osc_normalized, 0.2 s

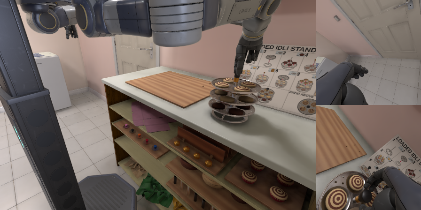R 432 -545 1077, -1 1 -100, 97 24 0, 35, tips 14 22 124, 24 71 126, 6 72 125, -10 40 66, -21 39 60. L 335 504 1167, 0 0 -100, -79 -61 0, 96, tips 15 12 123, 21 -106 124, 4 -106 125, -13 -107 122, -28 -104 102. Base. Camera -237 -687 1230, 70 56 -44, 62 -78 -1

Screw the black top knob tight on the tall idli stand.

[0.002, -0.002, 0.003, -0.005, -0.007, 0.614, 0.28, 0.000, 0.000, 0.000, 0.000, 0.000, 0.000, 0.000, 0.000, 0.000, 0.000, 0.000, 0.000, 0.000, 0.000, 0.000, 0.000, 0.000, 0.000, 0.000, 0.000, 0.000, -1.00, 0.000, 0.000, 0.000, 0.000, 0.000, 0.000, 0.000, 0.000, 0.000, 0.000, 0.000, 0.000, 0.000, 0.000, 0.000, 0.000, 0.000, 0.000]
